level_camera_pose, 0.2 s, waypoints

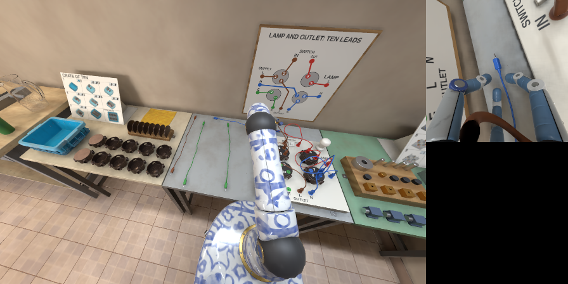R 390 673 657, 63 74 23, -69 67 -28, 27, tips 0 -20 147, 20 14 148, -17 10 147. Base. Head 12 52. Camera 717, 0 78 62, 100 0 0
R598668414563574523431567472027t500500500i500500500m500500500 B500500500 E500500

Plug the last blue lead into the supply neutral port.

R598668415564573523432568474024t500499500i497496499
